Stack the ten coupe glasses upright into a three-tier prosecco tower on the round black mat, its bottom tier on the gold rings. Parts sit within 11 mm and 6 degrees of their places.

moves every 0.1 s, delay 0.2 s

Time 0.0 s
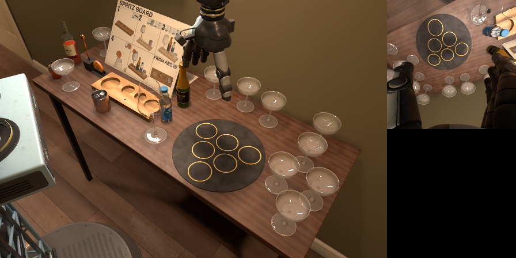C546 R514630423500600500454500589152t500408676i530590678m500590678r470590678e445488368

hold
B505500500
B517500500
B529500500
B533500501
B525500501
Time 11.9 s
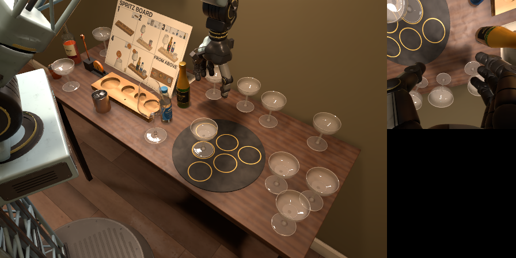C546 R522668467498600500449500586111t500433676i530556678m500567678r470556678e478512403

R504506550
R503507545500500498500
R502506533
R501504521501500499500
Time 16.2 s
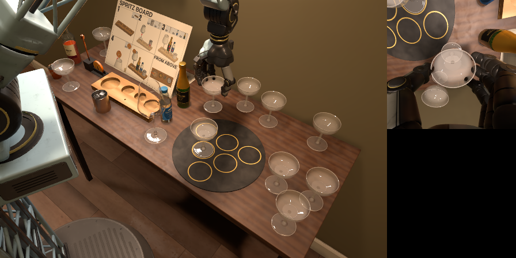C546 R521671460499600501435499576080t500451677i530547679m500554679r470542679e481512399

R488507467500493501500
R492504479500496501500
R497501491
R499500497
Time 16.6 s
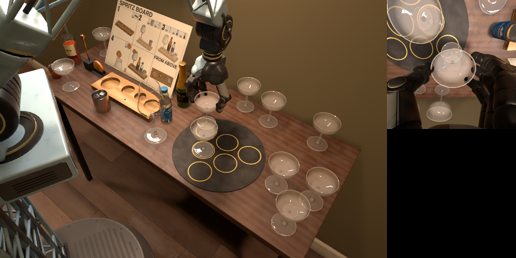C546 R516674446499600502427498569080t500451677i530547679m500554679r470542679e481509393

R500500500499500500500
R500500500
hold
R501500499
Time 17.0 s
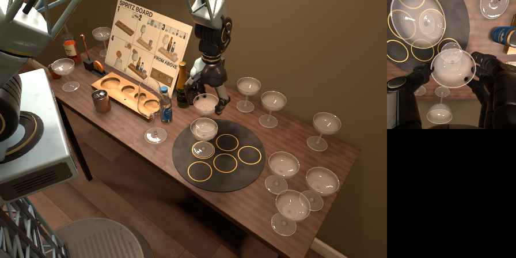C546 R515674444498600501427498568080t500451677i530547679m500554679r470542679e481509392

R502505497
R503510496
R502512496
R501510497
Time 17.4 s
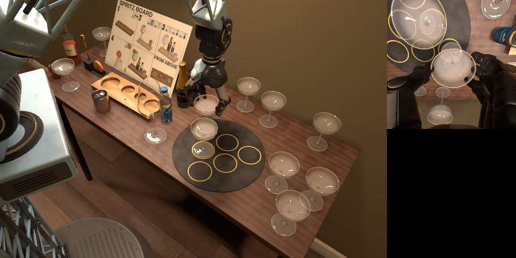C546 R516676444498600501427498568080t500451677i530547679m500554679r470542679e481510392

R500506498
R500503499
hold
R500502500
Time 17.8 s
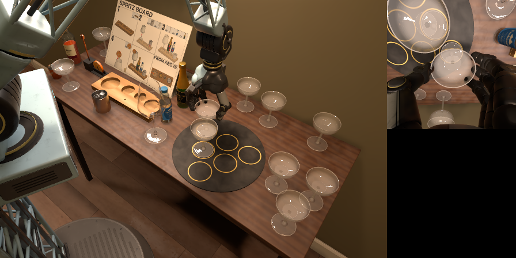C546 R516680443498600501427498568080t500451677i530547679m500554679r470541679e484512393

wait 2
Rt500491500i500506500m500506500r500506500
Rt500492500
Rt500492500i500506500m500506500
Rt500492500i500505500m500506500r500506501
Rt500492499i500504499m500506499r500505500
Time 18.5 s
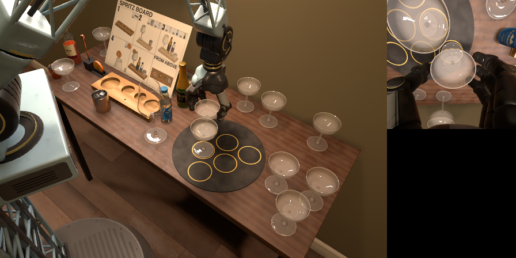C546 R516680443498600501427498568092t500444677i530552679m500559679r470546679e484513393

Rt500492499
Rt500492499m500504499r500503499
Ri500501500r500503499
Rr500503499
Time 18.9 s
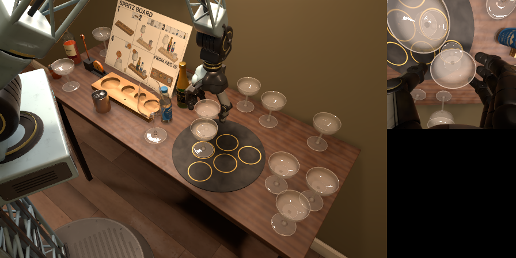C546 R516680443498600501427498568106t500435676i530556678m500565679r470551679e484512393

Rr500504499
hold
hold
R500493500
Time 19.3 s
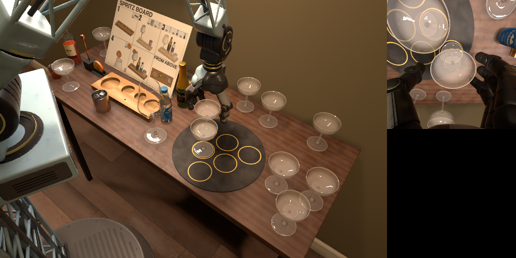C546 R516680443498600501427498568110t500432676i530556678m500566678r470555678e484512393

R500487500t500501500
R501482499
R505482499
R516486498500501500500
